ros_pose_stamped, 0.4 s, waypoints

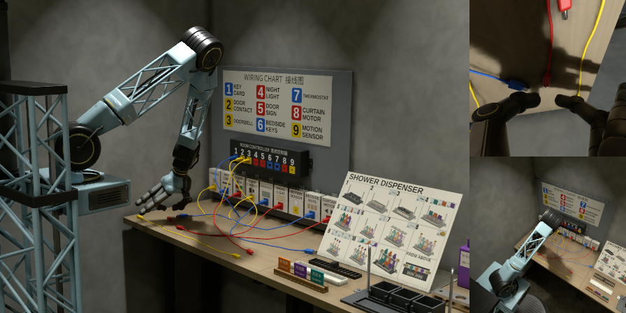R 585 216 46, 2 43 -90, -96 27 10, 24, tips 0 -24 158, 30 125 157, 0 23 160, -30 123 159. Base. Camera -884 -1632 700, 69 70 -18, 71 -70 0
pose: {position: {x: 0.5848, y: 0.2157, z: 0.0457}, orientation: {x: -0.579, y: 0.785, z: 0.170, w: 0.140}}
gripper: {position: 0.0237}
thumb: {thumb_x: 0.0000, thumb_y: -0.0245, thumb_z: 0.1581}
index: {index_x: 0.0303, index_y: 0.1250, index_z: 0.1567}
middle: {middle_x: 0.0000, middle_y: 0.0225, middle_z: 0.1601}
ring: {ring_x: -0.0303, ring_y: 0.1225, ring_z: 0.1590}
base: {forward: 0.0000, left: 0.0000, turn_left: 0.000}

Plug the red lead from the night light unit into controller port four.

pose: {position: {x: 0.5775, y: 0.2008, z: 0.0159}, orientation: {x: -0.532, y: 0.818, z: 0.162, w: 0.149}}
gripper: {position: 0.0240}
thumb: {thumb_x: 0.0000, thumb_y: -0.0244, thumb_z: 0.1582}
index: {index_x: 0.0303, index_y: 0.1255, index_z: 0.1562}
middle: {middle_x: 0.0000, middle_y: 0.0226, middle_z: 0.1601}
ring: {ring_x: -0.0303, ring_y: 0.1253, ring_z: 0.1563}
